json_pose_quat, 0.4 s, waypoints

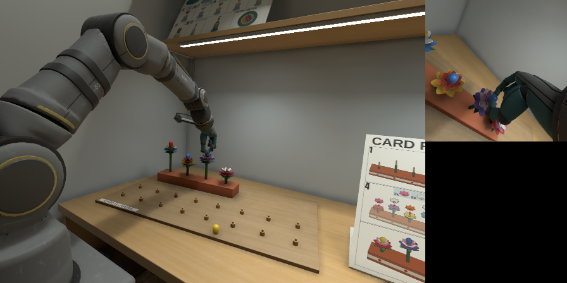R 633 96 143, -1 0 -100, 100 1 -1, 5, tips 15 26 91, 16 49 92, 6 38 52. Base. Camera -11 -340 314, 83 54 -16, 55 -83 5
{"arm": {"position": [0.633, 0.096, 0.143], "rotation": [0.003, -0.702, -0.712, 0.004], "gripper": 0.005, "thumb": [0.015, 0.026, 0.091], "index": [0.016, 0.049, 0.092], "middle": [0.006, 0.038, 0.052]}, "base": [0.000, 0.000, 0.000]}

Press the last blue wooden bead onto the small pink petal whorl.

{"arm": {"position": [0.633, 0.095, 0.133], "rotation": [0.004, -0.702, -0.712, 0.006], "gripper": 0.000, "thumb": [0.017, 0.049, 0.077], "index": [0.021, 0.028, 0.075]}}
